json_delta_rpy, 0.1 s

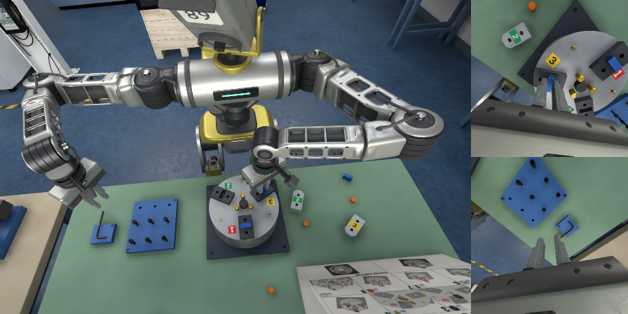R 289 -401 182, 0 0 -100, 86 -52 0, 20. L 274 52 127, -1 0 -100, 48 -88 0, 11. Base. Camera 610 -21 757, -59 0 -81, 9 99 -6

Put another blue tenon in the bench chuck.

{"left": {"position": {"x": 0.1, "y": -0.1, "z": -2.7}, "grip": 0.00}}
